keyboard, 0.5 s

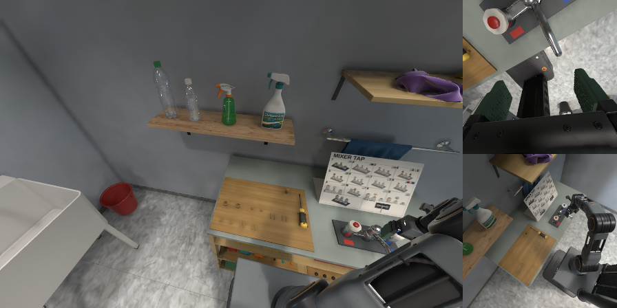R 586 575 186, -1 100 0, 85 1 -52, 94. Base. Camera 808, 0 68 74, 100 0 0

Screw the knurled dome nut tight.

esc
